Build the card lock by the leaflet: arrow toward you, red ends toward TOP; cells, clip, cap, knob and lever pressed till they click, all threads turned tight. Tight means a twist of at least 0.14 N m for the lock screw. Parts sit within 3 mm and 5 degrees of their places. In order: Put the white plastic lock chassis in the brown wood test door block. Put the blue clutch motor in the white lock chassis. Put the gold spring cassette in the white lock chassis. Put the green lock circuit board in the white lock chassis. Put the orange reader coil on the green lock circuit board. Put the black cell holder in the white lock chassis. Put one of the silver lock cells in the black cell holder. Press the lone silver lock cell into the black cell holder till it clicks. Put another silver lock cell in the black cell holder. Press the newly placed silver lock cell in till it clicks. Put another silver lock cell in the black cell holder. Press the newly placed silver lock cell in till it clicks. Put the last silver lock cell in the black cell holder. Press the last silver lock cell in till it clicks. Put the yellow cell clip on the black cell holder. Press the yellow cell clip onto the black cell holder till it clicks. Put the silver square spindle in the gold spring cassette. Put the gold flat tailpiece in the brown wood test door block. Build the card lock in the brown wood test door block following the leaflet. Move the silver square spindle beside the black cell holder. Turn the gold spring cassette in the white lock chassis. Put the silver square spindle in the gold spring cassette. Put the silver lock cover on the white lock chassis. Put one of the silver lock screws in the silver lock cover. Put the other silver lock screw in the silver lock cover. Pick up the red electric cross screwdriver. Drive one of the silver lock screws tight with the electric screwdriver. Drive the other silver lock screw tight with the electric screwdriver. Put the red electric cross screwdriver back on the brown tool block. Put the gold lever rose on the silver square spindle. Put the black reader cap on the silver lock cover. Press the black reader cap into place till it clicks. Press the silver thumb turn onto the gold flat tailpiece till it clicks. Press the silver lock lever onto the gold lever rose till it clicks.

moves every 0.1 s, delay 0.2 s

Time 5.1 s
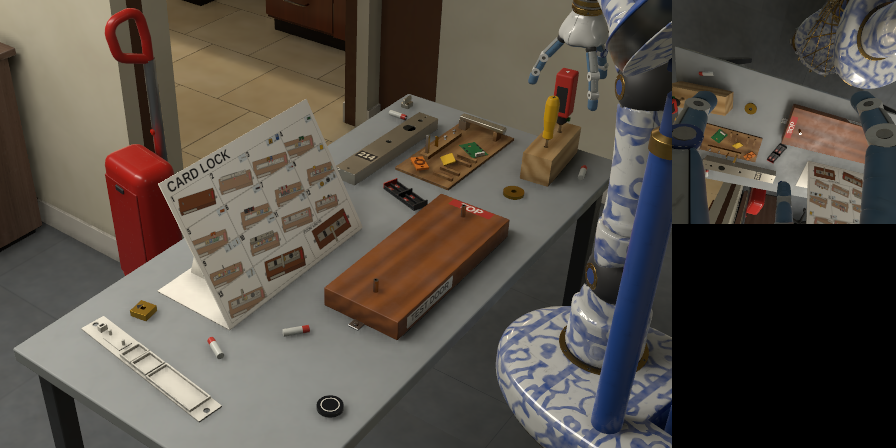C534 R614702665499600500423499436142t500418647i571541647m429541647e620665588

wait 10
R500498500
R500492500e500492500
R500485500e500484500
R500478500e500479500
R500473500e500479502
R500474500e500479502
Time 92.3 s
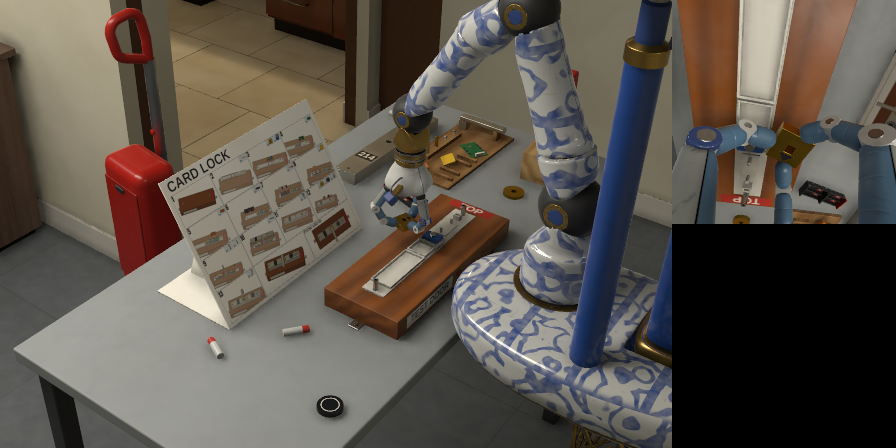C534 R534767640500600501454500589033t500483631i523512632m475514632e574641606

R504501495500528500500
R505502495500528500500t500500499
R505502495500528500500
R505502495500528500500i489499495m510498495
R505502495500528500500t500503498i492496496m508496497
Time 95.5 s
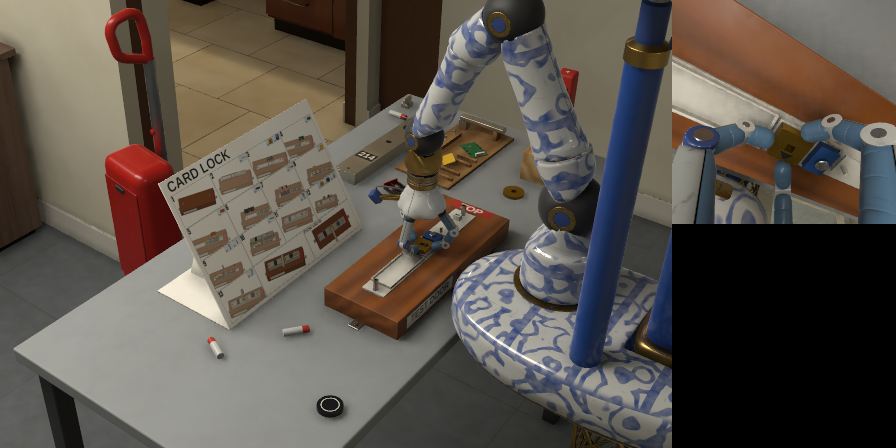C534 R541776633502600497562501578038t500480631i526513632m473515633e568643606

Ri506505504m501500498
Rt500497501i506506505m502500497
Ri507506505
Rt500499500i508507505m501500499
Ri508507505
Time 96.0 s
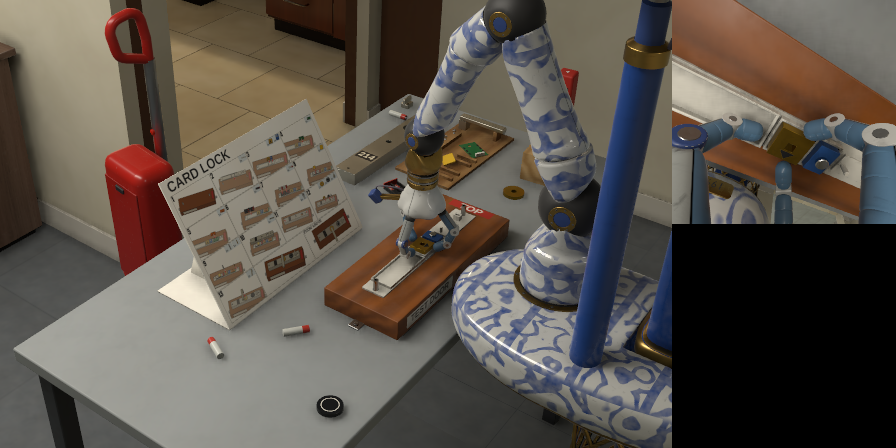C534 R541776633502600497562501578048t500468633i527515634m471516634e568642605

Ri506505504
Ri497498497
Ri494496495
R500498500i495496495
R500491500
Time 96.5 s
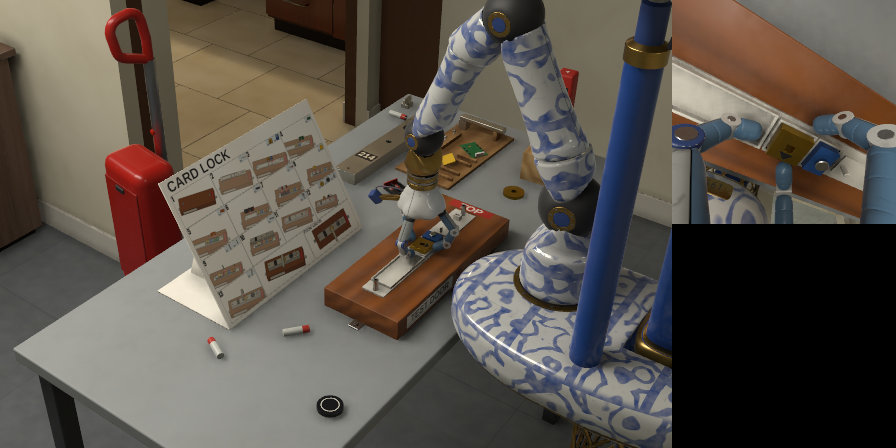C534 R541776633502600497562501578053t500468633i532519637m472516634e568643606

R501482501
R504478509
R508479520500498500500t500501499i497498499m502499499
R514485535500494500500t500507499i493496499m507496499
R518492547500491500500t500510499i490494499m510494499
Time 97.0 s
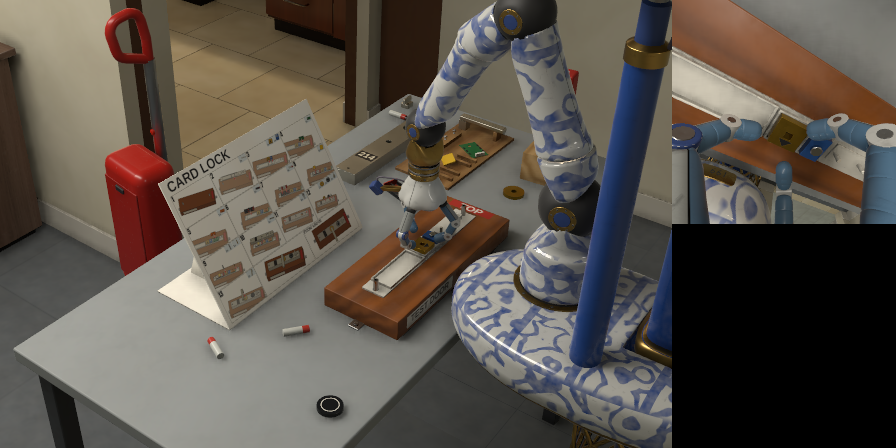C534 R542769636502600497562501578050t500468633i528517633m472516634e574640603

R521497553501488499500t500509500i490494500m510494500
R521499554501487500500t500507500i496498500m505497500
R521499554501486500500i496498500m504498500
R521500554501484500500
R521500554501483500500t500502500m502499500
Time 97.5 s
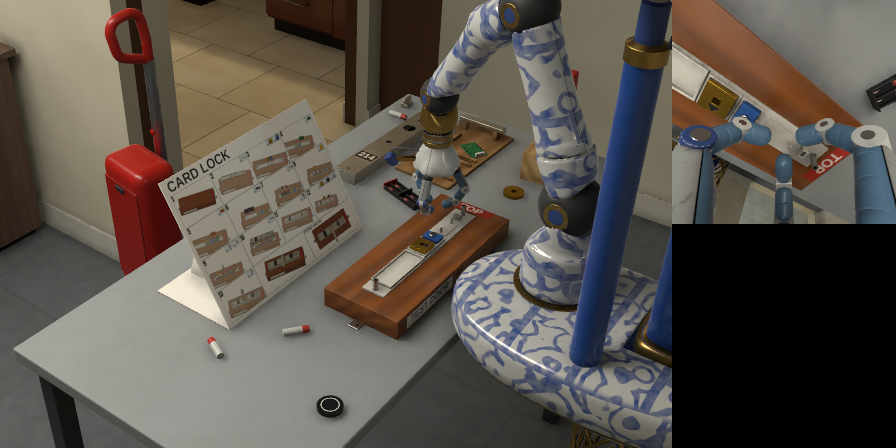C534 R551766660502600497546502589026t500479632i518511633m482510633e575643614

R522500554501483500500t500500499i498498498m503498498
R522500554501482500500t500501500i499499500m501499500
R521500554501482500500i498499499m502499499
R521500553501482501500t500503499i496498498m504498498
R521499553501482501500t500501501i500500501m499500501
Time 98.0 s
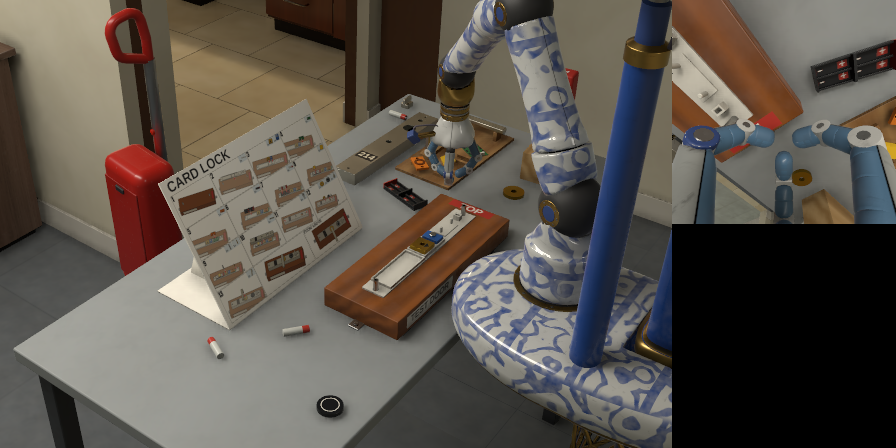C534 R563766688502600498516502599020t500481632i515509632m485509632e577651631

R521499554501482501500
R521500554501483500500t500499501
R521501554502484500500m499501500
R521501553502485500500
R520504553501487501500
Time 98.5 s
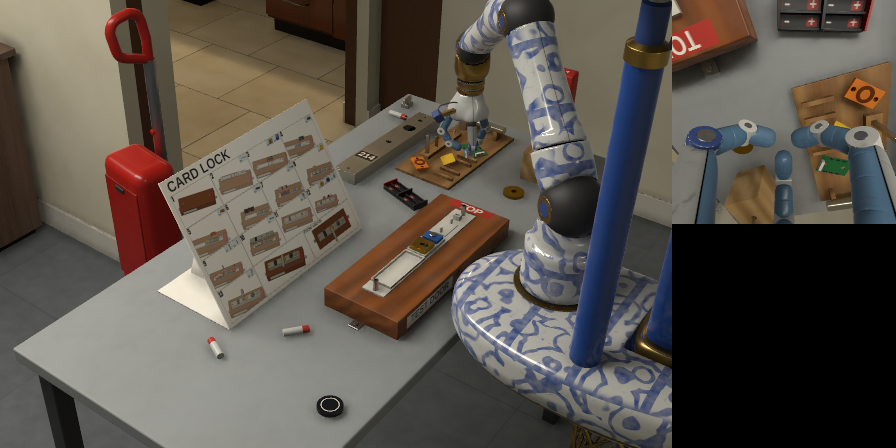C534 R574766716501600499485502599019t500482633i515508633m485508633e583664649

R519510552501489501500
R517520546501491500500
R514529536501494500500
R507531521501497500500
R503528510
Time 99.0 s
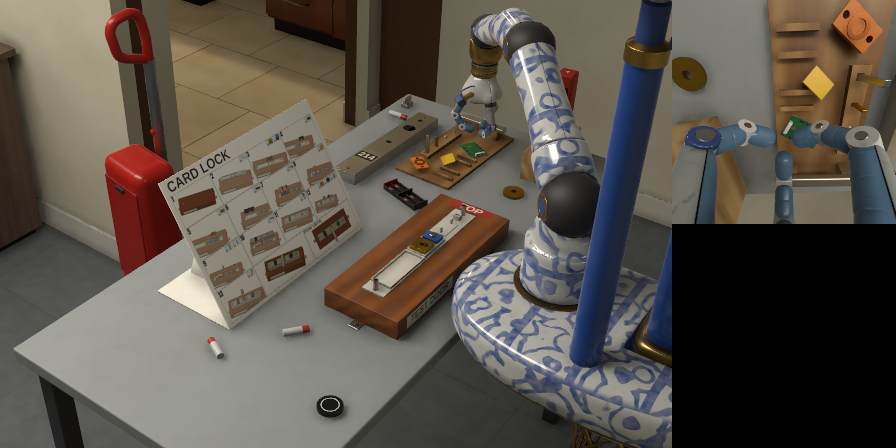C534 R584772742500600499464501593020t500482633i515509633m485509632e589689665

R499516503
hold
hold
hold
R499507499501499500500
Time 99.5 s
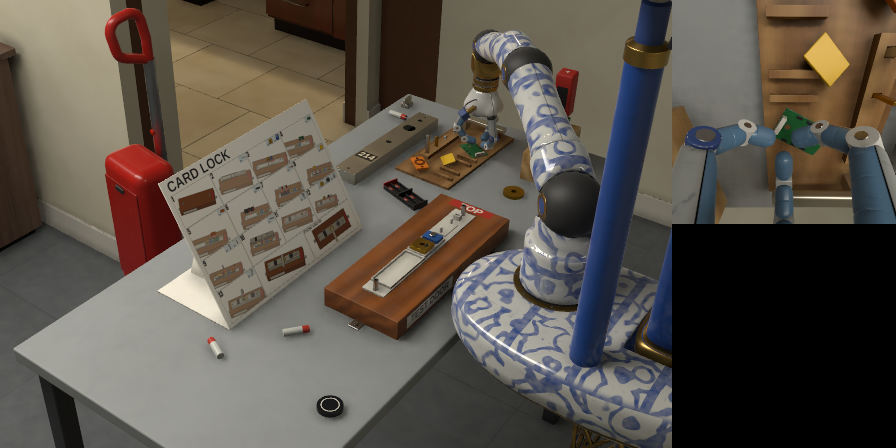C534 R586781746500600499463501593020t500482633i515509633m485509632e590696668

R499515498
R499517498
R499515499
R500509500
R500503500
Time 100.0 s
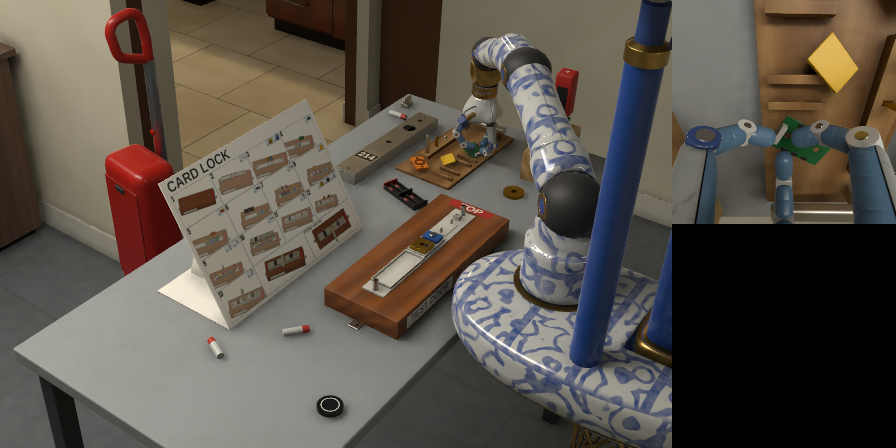C534 R585787745500600500462500593020t500482633i515509633m485509632e589698668

hold
Rt500503500i497499500m502499500
Rt500506500i496497500m504498500
Ri495497500
Rt500505500i495497500m504498500
Rt500500499i499500500m504497500
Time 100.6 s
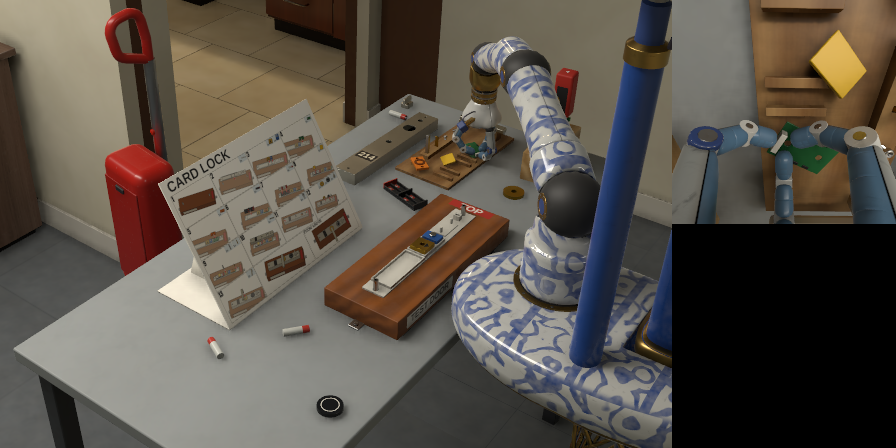C534 R585788745500600500462500593013t500486633i512507633m487508633e589698668

Rt500499499m504497500
Ri501500499m504497500
Rt500501499i499498499m501499499
Rt500504498i495497497m502498497
Rt500506497i493495495m504497495
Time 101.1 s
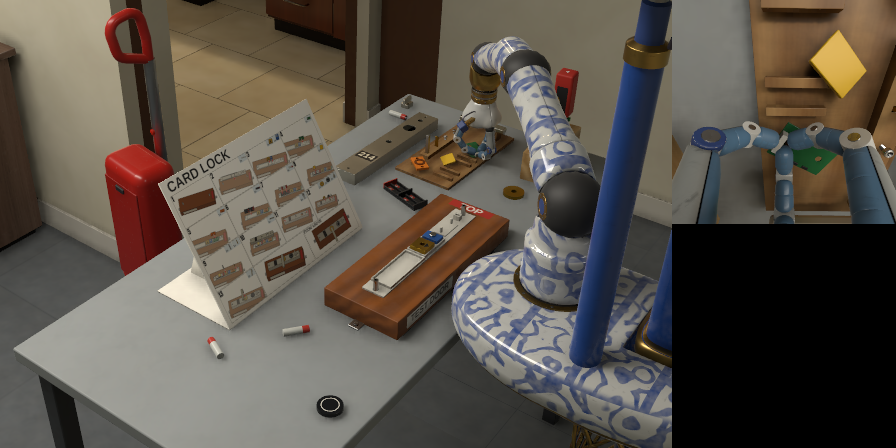C534 R585788745500600500462500593009t500486633i511506633m492505633e589698668

Rt500507496i493495495m506496495
R500499500
R500498500i496496497
R500493499
R500488499i496495497m504495497
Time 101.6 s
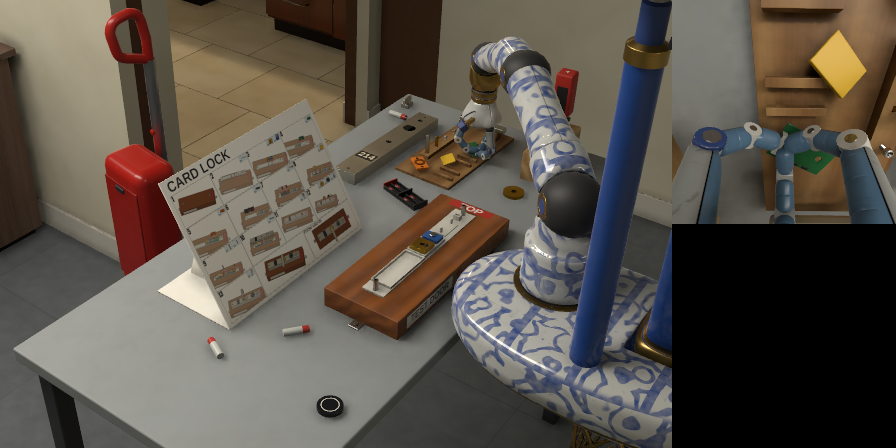C534 R585788745500600500462500593005t500487632i507505631m493505631e589698668

R500485500
R500486500
R500491500
hold
hold
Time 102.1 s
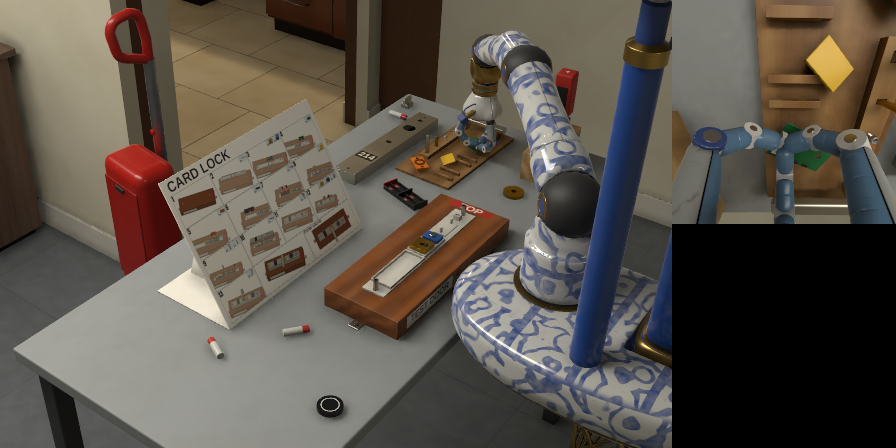C534 R585782745500600500462500593005t500487632i507505632m493505632e589694667

hold
R500488500
R499475497
R496468485500502500500
R491469472500505500500i497494496m503494496
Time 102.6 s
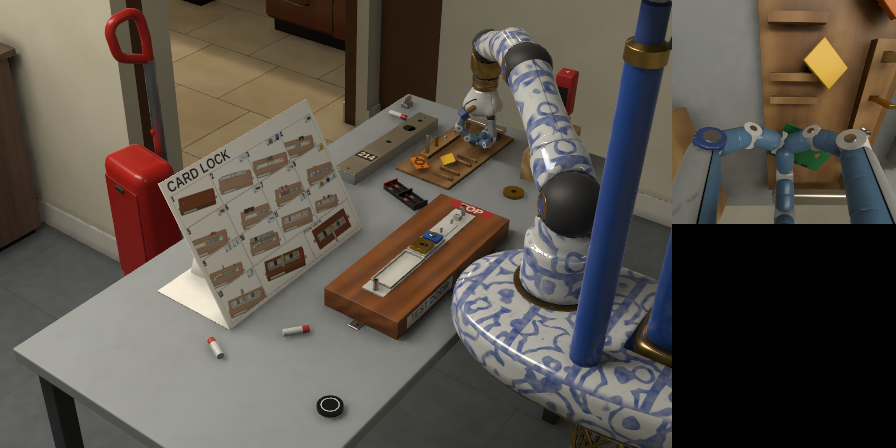C534 R585777745500600500462500593005t500487632i507505632m493505632e589691666

R486476460500509500500
R483486451499512500500
R482494447499514500500
R481498446499516500500
R481499446499518500500
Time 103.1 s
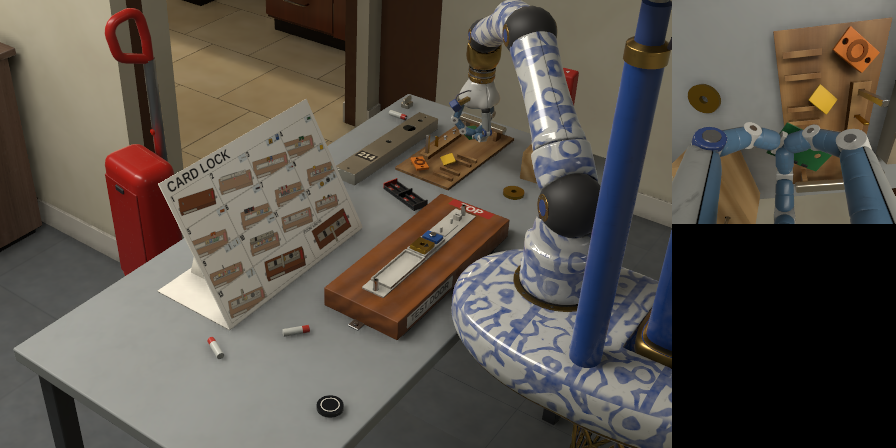C534 R577767721500600501481499598004t500487632i507505631m493505632e584666651

R481500447499519500500
R482500447499520500500i498494497m502494497
R482500446499521500500
R482500447499521500500
R482500447499520500500
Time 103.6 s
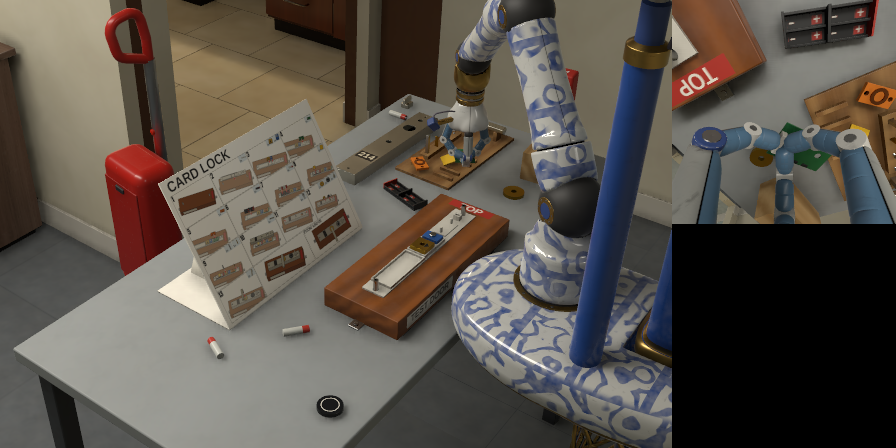C534 R567767694501600501516499599005t500487632i507505631m493505632e578652633

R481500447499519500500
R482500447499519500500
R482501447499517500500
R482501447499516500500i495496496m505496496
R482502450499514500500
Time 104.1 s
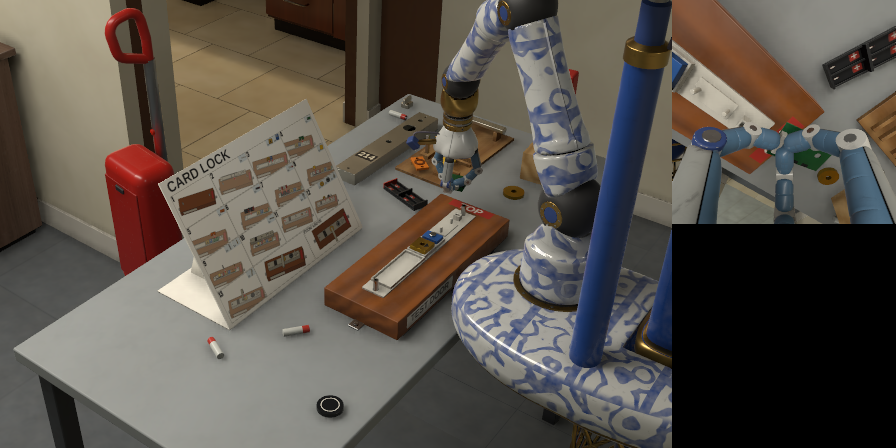C534 R559767669501600501546499589005t500487632i507505631m493505632e576643616

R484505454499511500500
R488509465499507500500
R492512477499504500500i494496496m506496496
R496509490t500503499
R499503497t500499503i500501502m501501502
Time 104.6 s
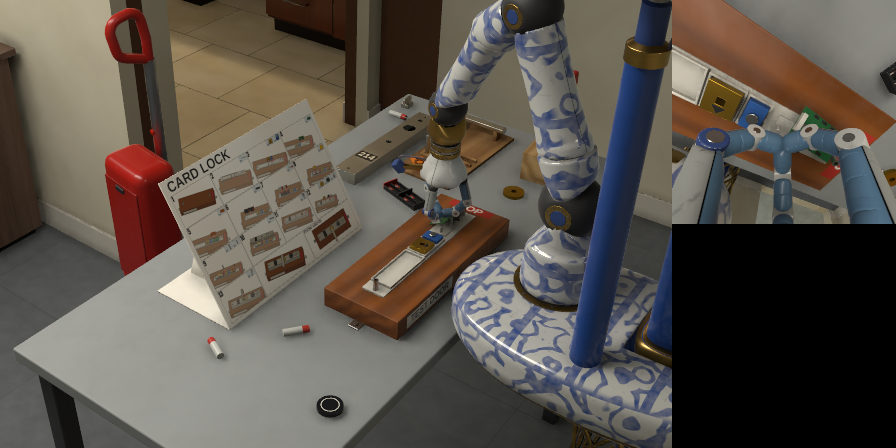C534 R552770649501600501560499580000t500491630i507503631m493502631e575641607

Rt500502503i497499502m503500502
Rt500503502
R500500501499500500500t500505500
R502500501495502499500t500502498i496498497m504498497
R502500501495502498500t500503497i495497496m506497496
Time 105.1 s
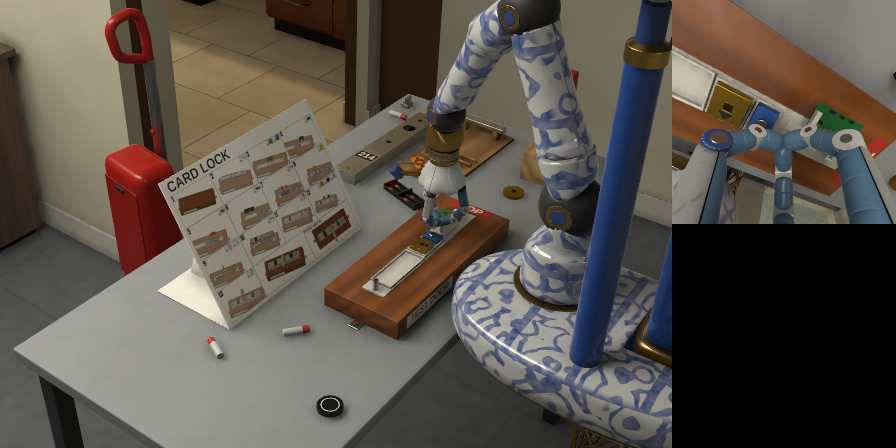C534 R551771648501600500561500580000t500492634i507504634m493504634e574641608

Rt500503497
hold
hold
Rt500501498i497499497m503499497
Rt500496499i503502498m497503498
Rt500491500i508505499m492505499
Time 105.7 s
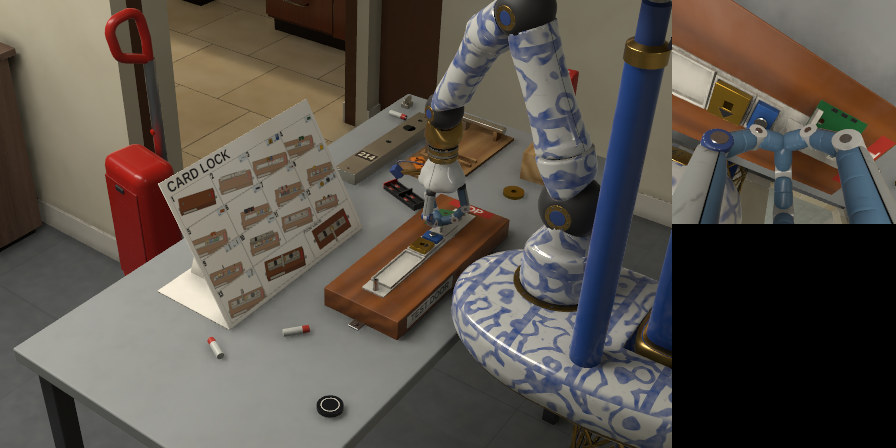C534 R552771648503600495562502578000t500492633i507503634m493503634e573642609

Rt500491501i509505500m492506500
Rt500494500
Ri503502500m497502500
hold
hold
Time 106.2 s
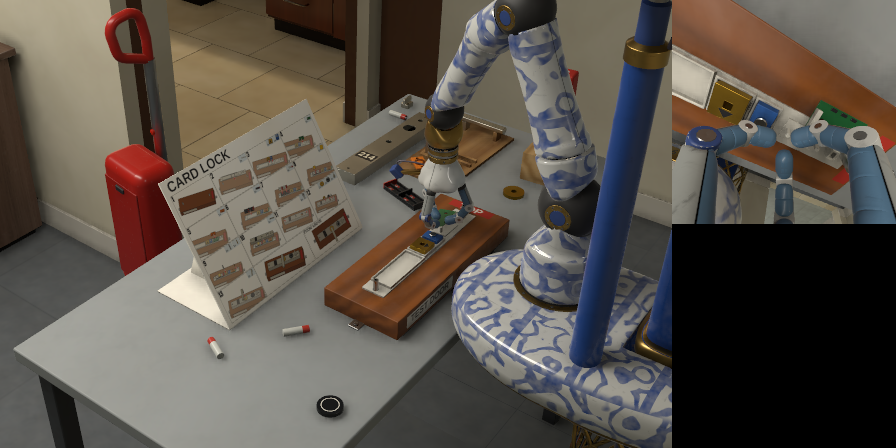C534 R552771648503600495562502578019t500482632i515509633m485509633e573642609

hold
R498499509500512500500
R496498517501523500500
R495498521502530500500
R495498518502532501500
R496498517502534501500
R496498516502534500500
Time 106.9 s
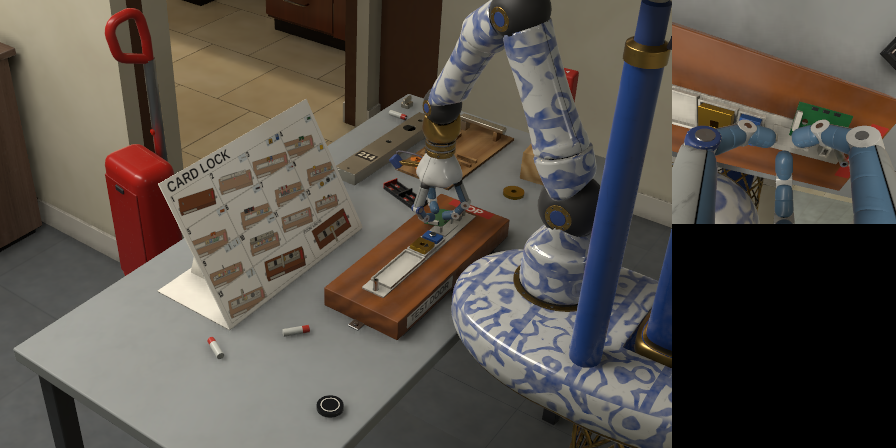C534 R550771655502600496584501554019t500482632i515509633m485509633e570644611

R496499516502533499500
R496499516502533500500
R496500518501533500500
R495500519501532499500
R495504518501526499500
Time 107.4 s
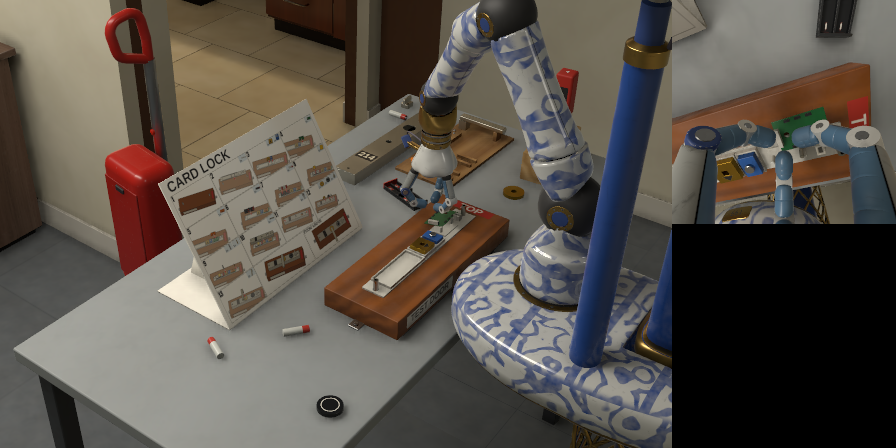C534 R548770663500600499600500496019t500482632i515509633m485509633e565646613

R496507515501518500500
R498506510501510500500
hold
R500500500
hold
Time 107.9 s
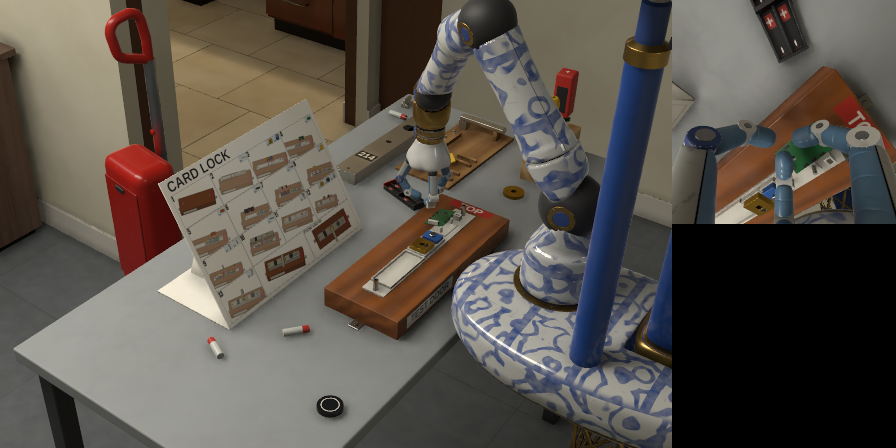C534 R546772671501600499593499462019t500482632i515509633m485509633e559650616

hold
hold
R501498496498488499500
R502497492497477498500
R503496491496472497500
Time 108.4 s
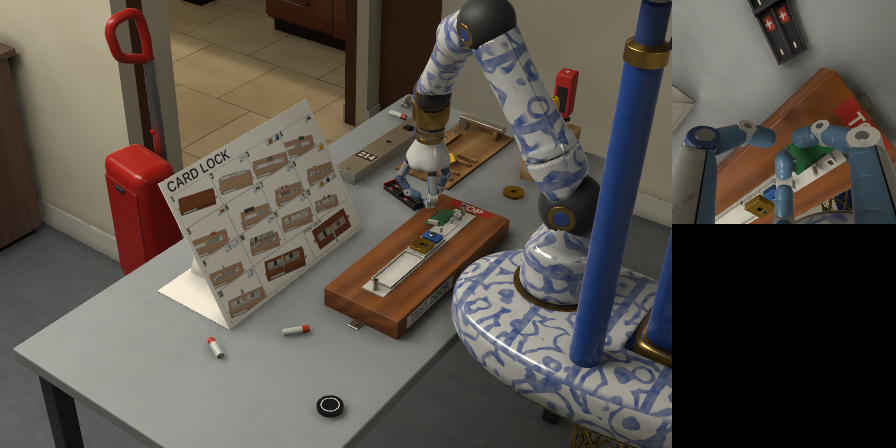C534 R547772670501600499595499468019t500482632i515509633m485509633e559650616

R502497492496472497500
R502497493496471496500
R502498493496471496500
R501498493497471496500
R501498494497472496500
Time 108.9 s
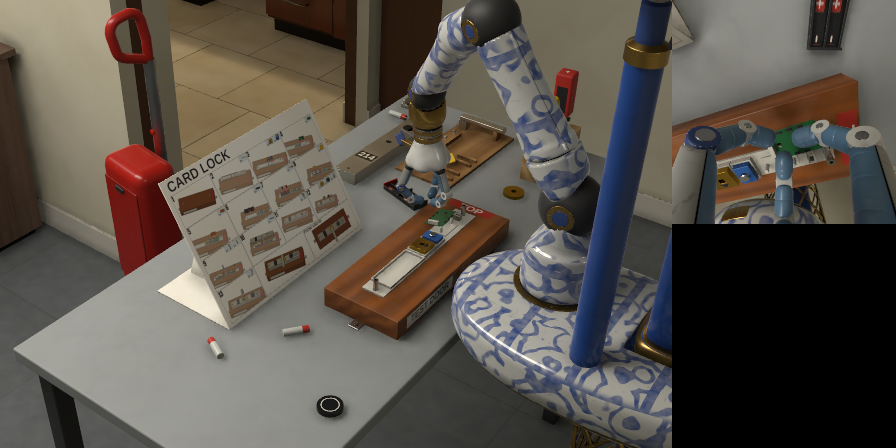C534 R548770666509599494598492519019t500482632i515509633m485509633e561649615

R501497493498472495500
R502498493499472495500
R502498492499471495500
R502499491499472495500
R502503490500477495500
